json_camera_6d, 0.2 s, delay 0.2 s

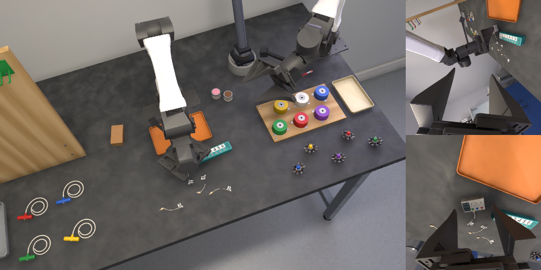R -82 74 1143, 7 52 85, 62 -69 37, 75. L 137 -128 1038, -75 66 0, 55 63 55, 75. Camera 1863, -6 -50 -87
{"right": {"position": [-0.082, 0.074, 1.143], "rotation": [-0.783, -0.502, 0.367, 0.618, -0.695, 0.368], "gripper": 0.075}, "left": {"position": [0.137, -0.128, 1.038], "rotation": [-0.360, -0.411, 0.837, 0.548, 0.633, 0.547], "gripper": 0.075}}

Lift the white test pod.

{"right": {"position": [-0.081, 0.085, 1.164], "rotation": [-0.783, -0.503, 0.365, 0.618, -0.696, 0.366], "gripper": 0.075}, "left": {"position": [0.137, -0.127, 1.038], "rotation": [-0.360, -0.411, 0.837, 0.548, 0.633, 0.547], "gripper": 0.075}}
